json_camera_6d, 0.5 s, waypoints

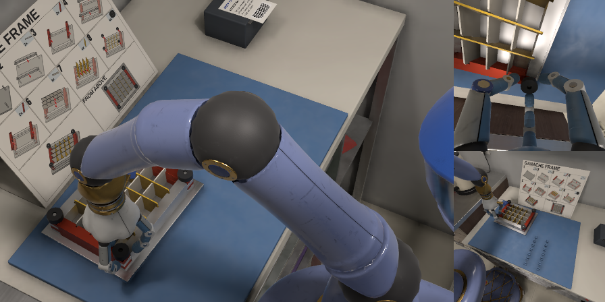R -184 172 1202, 2 63 78, 71 54 -46, 38, tips 0 -27 147, 23 13 146, -23 14 146. Base. Camera 1912, -2 -63 -78
{"arm": {"position": [-0.184, 0.172, 1.202], "rotation": [0.708, -0.560, 0.431, 0.706, 0.540, -0.458], "gripper": 0.038, "thumb": [0.000, -0.027, 0.147], "index": [0.023, 0.013, 0.146], "middle": [-0.023, 0.014, 0.146]}, "base": [0.000, 0.000, 0.000]}

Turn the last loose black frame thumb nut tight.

{"arm": {"position": [-0.184, 0.171, 1.201], "rotation": [0.708, -0.556, 0.436, 0.706, 0.542, -0.455], "gripper": 0.009, "thumb": [0.000, -0.012, 0.142], "index": [0.008, 0.004, 0.141], "middle": [-0.008, 0.004, 0.141]}, "base": [0.000, 0.000, 0.000]}
